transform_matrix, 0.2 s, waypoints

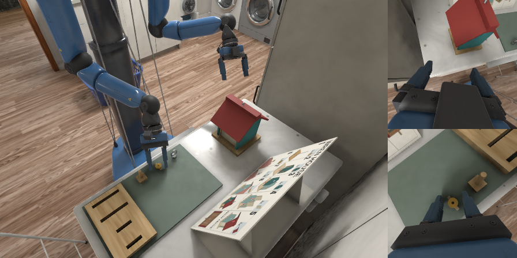R 477 -208 880, 52 -34 -79, -56 -83 0, 46. L 432 281 1021, 57 -30 -76, -47 -88 0, 94. Base. Camera 903 -462 1605, -47 49 -74, 71 71 2
right matrix: 0.653 -0.555 0.515 0.477 -0.437 -0.832 -0.342 -0.208 0.619 -0.002 -0.786 0.880; gripper: 0.046
left matrix: 0.676 -0.467 0.571 0.432 -0.356 -0.884 -0.302 0.281 0.646 0.001 -0.764 1.021; gripper: 0.094
base: 0.000 0.000 0.000

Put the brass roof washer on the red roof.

right matrix: 0.655 -0.555 0.512 0.477 -0.437 -0.832 -0.343 -0.208 0.616 0.001 -0.788 0.880
left matrix: 0.675 -0.467 0.571 0.432 -0.356 -0.884 -0.302 0.281 0.646 0.001 -0.763 1.021
